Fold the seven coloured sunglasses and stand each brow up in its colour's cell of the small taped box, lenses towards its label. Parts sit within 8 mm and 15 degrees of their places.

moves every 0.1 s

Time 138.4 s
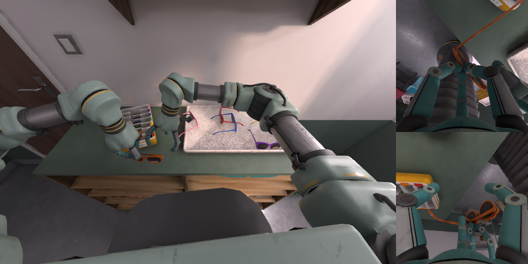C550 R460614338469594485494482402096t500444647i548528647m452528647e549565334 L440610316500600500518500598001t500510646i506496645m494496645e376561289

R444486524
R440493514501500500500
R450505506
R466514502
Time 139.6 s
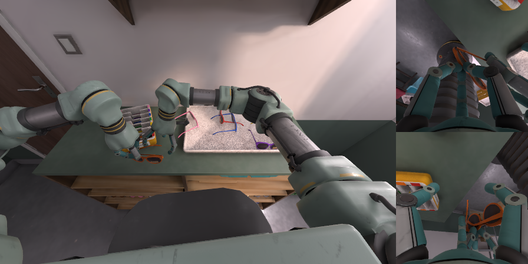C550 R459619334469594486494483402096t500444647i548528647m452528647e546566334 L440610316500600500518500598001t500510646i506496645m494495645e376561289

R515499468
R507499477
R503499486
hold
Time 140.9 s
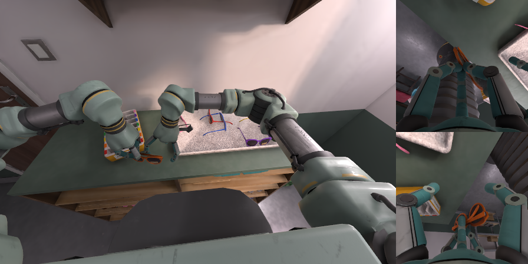C550 R462619327469594486494483402096t500444647i548528647m451527647e551568334 L440610317500600500518500598002t500510646i507496645m494495645e377561290

B516502426
B517502422
B518501420
Rm501502499 B518501421
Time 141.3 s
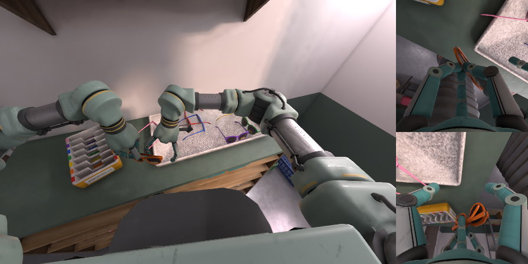C550 R462619327469594486494483402096t500444647i548528647m451527647e551568334 L440610316500600500518500598002t500510646i507496645m494495645e377561290

B517501425
B515502431
Rm500502500 B513502440
B510501452
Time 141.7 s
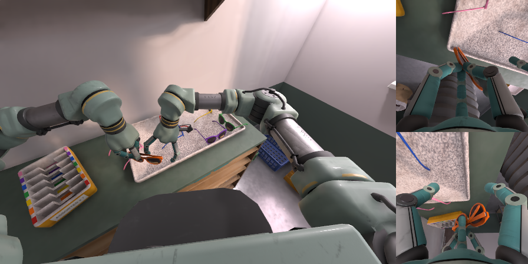C550 R462619327469594485494483402095t500444647i548528647m452528646e552568333 L440610316500600500518500598002t500510646i507496645m494495645e377561292

B507501465
B505501478
hold
Rm499502501
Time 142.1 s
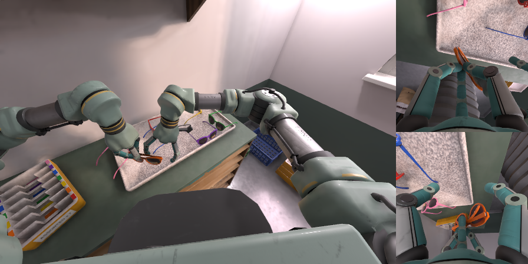C550 R462619326469594486494483402096t500444647i548528647m452528646e550568333 L440610316500600500518500598002t500510646i507496645m494495645e376561289

hold
hold
Rm499501500
hold
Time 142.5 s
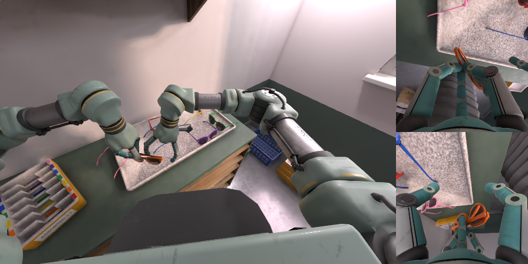C550 R462619327469594486494483402096t500444647i548528647m452528647e551568334 L440610316500600500518500598002t500510646i507496645m494495645e377561290

hold
hold
hold
R502498501m499501499
R504497505
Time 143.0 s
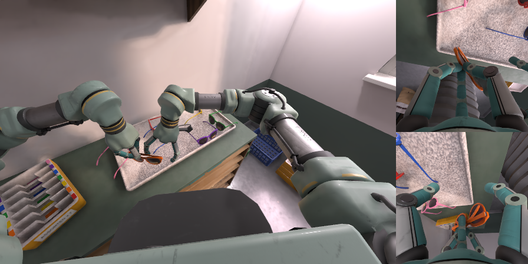C550 R462619327469594486494483402096t500444647i548528647m452528647e551568334 L440610316500600500518500598002t500510646i507496645m494495645e377561289

R508495513 L499499498500499500500
R512493519 L496499496500498500500
R514493519m501500501 L486500491500495500500
R515493514 L474502485499491499500
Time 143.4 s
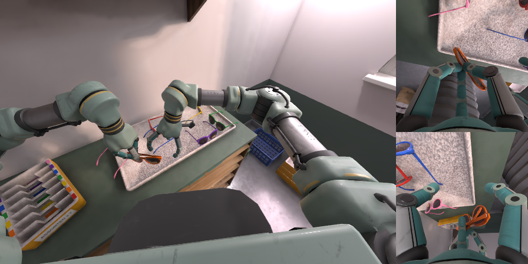C550 R464618331469594486494483402097t500444647i548528647m451529646e553566334 L439610316500600500517500599001t500510646i507496645m494495645e375561288

R516494507 L457503477499485499500
R517495503500501500500m500499500 L444505470498480498500
R519495501 L434505465498476498500
R520495500 L430506462497475498500
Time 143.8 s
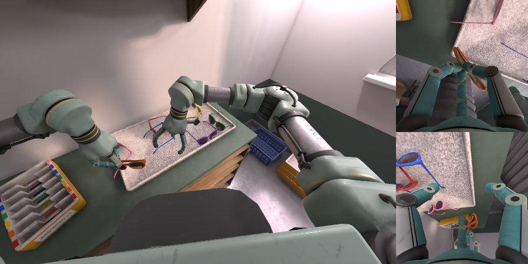C550 R469617334469594486494483402096t500444647i548528647m452528647e558565334 L425612308502600499500501600001t500510646i507496645m494495645e363562268

R521495500 L428506461497474499500
R522495500 L427506461497474499500
R522495501500501500500 L427506462497474500500
R522495501 L426506461496474500500
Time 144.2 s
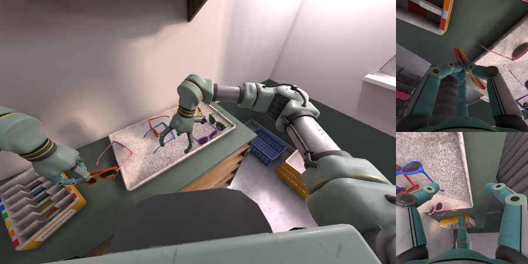C550 R477615335469594486493483402096t500444647i548528647m451528647e565564334 L398615294505600496467505594001t500510646i507496645m494495645e355559239

R521495501 L427506461496474500500
R521495500 L427506461496474499500
R520495500 L429506462497475500500
R519496500500501500500 L432506464497476500500e507487459
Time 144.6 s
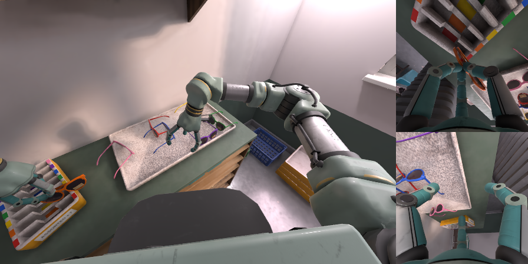C550 R483614336469594486492483402096t500444647i548528647m451528647e571563333 L374617282508599494441510580001t500510646i507496645m494495645e356552216

R516496500 L442505469497480500500e506491470
R514497500 L454504475497484500500e504496482
R509497500 L470501484498490501500e502498491
R506498500 L483500491499494501500
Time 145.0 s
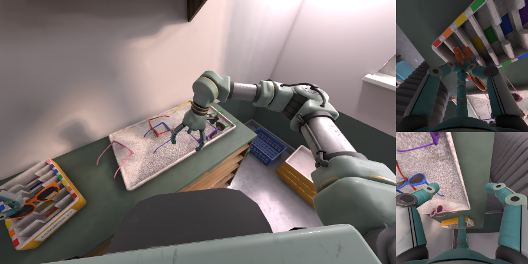C550 R488613337469594486491483402096t500444647i548528647m451528647e576563332 L357619273510599492426513566001t500510646i507496645m494495645e358549208

hold
hold
R502499499 L501499498
hold
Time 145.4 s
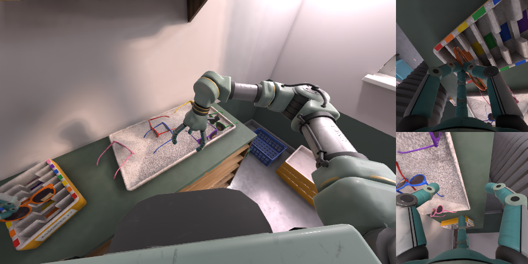C550 R488613337469594486491483402096t500444647i548528647m451528647e576563332 L355619272510599492424512564001t500510646i507496645m494495645e358549207

hold
hold
L505500497500499500500
L508502494500498500500
L511509492500497500500
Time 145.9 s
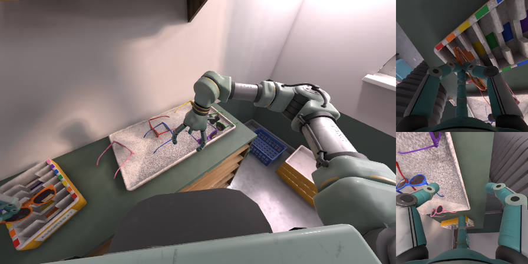C550 R489613337469594486491483402096t500444647i548528647m451528647e576563332 L356620271510599492424512564001t500510646i507496645m494495645e358549206

L512516491500497500500
L509524493
L506529496
L502530498
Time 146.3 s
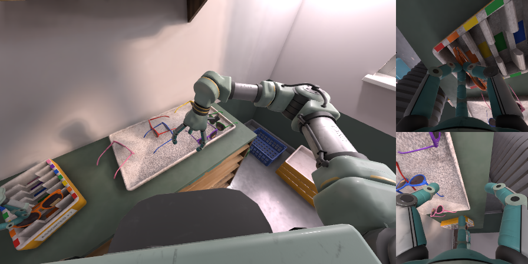C550 R488613337469594486491483402096t500444647i548528647m451528647e576563332 L359628269510599492422513562001t500510646i507496645m494495645e359549206

L501527499t500485492i495510495m505507496
L501518499t500495498i498503499m501503499
L501510499t500501500i501500500m499500500
Lt500502500i502499500m498499500
